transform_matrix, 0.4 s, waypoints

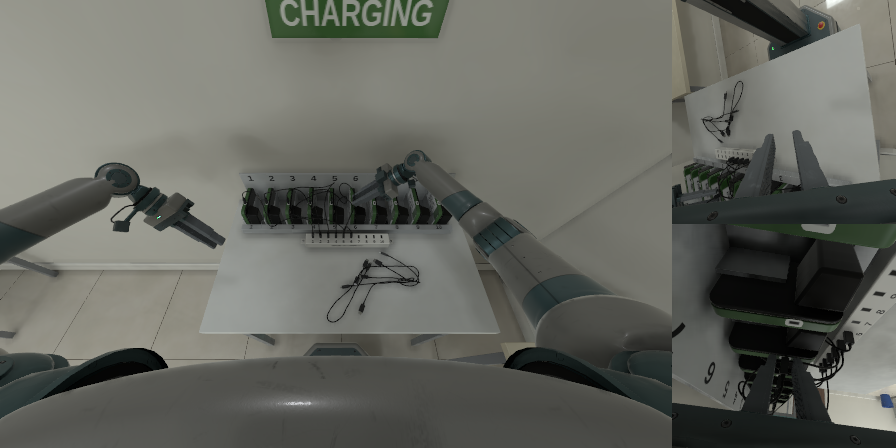R 695 -79 126, 1 71 -70, -100 1 0, 24. L 454 353 221, -15 -55 -82, 0 83 -55, 27. Base. Head 0 56. Camera 128 2 803, 56 0 -83, 0 -100 0
right matrix: -0.002 -1.000 0.009 0.695 -0.699 0.007 0.715 -0.079 -0.715 -0.005 -0.699 0.126; gripper: 0.024
left matrix: -0.989 0.003 -0.151 0.454 0.087 0.832 -0.548 0.353 0.124 -0.554 -0.823 0.221; gripper: 0.027
base: 0.000 0.000 0.000
head: -0.002 0.977

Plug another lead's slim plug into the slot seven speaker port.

right matrix: -0.001 -1.000 0.010 0.694 -0.701 0.007 0.714 -0.088 -0.714 -0.006 -0.701 0.134
left matrix: -0.989 0.004 -0.150 0.453 0.086 0.832 -0.547 0.353 0.123 -0.554 -0.823 0.221
